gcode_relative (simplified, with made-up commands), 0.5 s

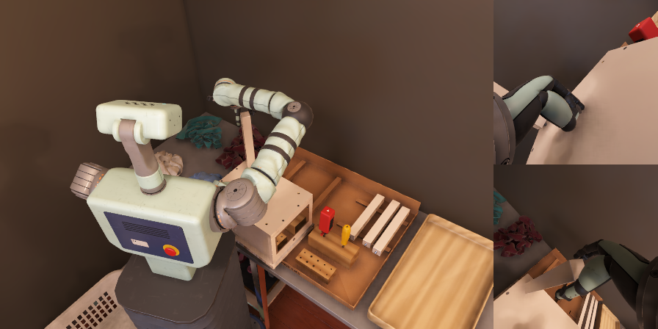R 518 -75 490, 0 0 -100, 94 -34 0, 67, tips 12 -1 105, 18 79 106, 3 79 105. L 376 -156 245, 35 -24 -91, -75 51 -42, 0, tips 18 -37 67, 15 -39 104, 5 -37 62. Base. Camera -584 -503 1373, 67 27 -69, 29 -95 -9

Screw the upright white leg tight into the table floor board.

T1 G91 G1 X-0.1 Y-0.9 Z-0.1 A0.3 B0.6 C57.7 S67.3
T2 G91 G1 X0.2 Y-0.3 Z-0.2
